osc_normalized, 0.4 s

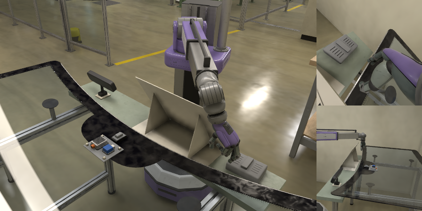R 746 384 147, -2 -22 -98, 22 95 -22, 66, tips 15 7 122, 24 88 123, 7 88 123, -8 31 78, -18 32 70. Base. Camera 1524 491 808, -77 -36 -53, -42 91 1

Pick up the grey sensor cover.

[-0.380, 0.395, -0.171, 0.161, -0.080, -0.019, -0.42, 0.000, 0.000, 0.000, 0.000, 0.000, 0.000, 0.000, 0.000, 0.000, 0.000, 0.000, 0.000, 0.000, 0.000, 0.000, 0.000, 0.000, 0.000]
